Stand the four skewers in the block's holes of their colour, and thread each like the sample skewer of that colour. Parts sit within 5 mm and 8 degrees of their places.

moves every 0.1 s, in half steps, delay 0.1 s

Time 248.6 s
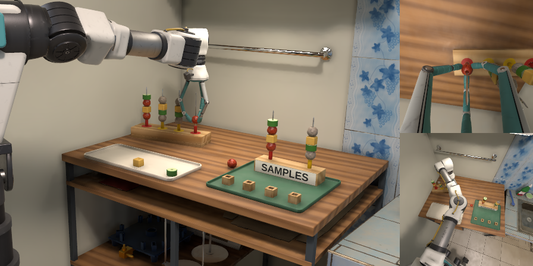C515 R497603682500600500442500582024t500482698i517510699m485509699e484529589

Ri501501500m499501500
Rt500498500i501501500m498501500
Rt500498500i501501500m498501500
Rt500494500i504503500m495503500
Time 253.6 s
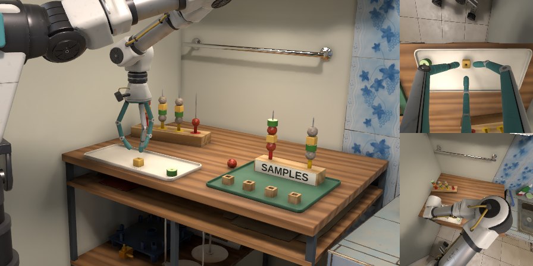C515 R452608611500600500459500591040t500473700i523513700m477513700e505486553

hold
R501514498
R501530498
R501546498
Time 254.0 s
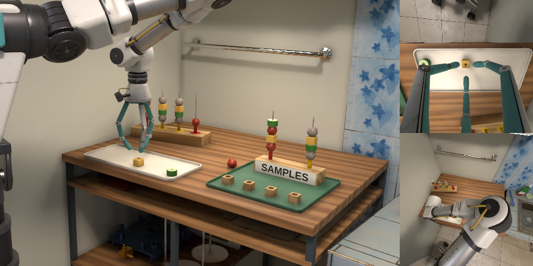C515 R452609611500600500459500591040t500473700i523513700m477513700e505486553

R501552498
R499548497
R500538496
R497522497
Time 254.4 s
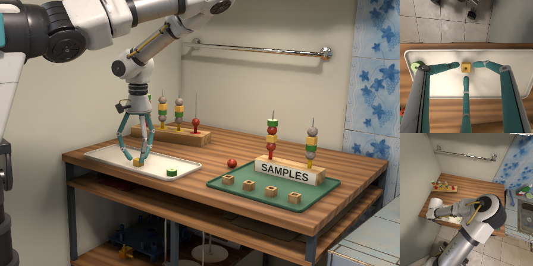C515 R452619611500600500459500591040t500473700i523513700m477513700e504491558

hold
hold
Rt500503500i497499500m503499500
Rt500509500i495497500m505498500
Rt500505500
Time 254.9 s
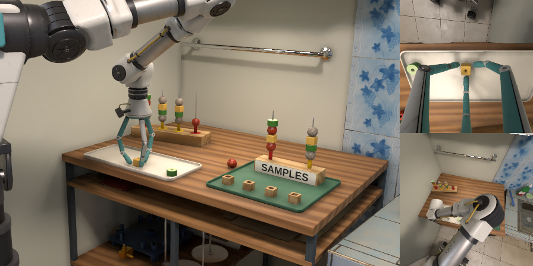C515 R452620611500600500459500591037t500475700i522512700m478512700e504491559

Rt500505500i495497500m504497500
Rt500501500i499500500m504497500
Rt500503499i496498499m503498499
Rt500507497i491494496m507496497
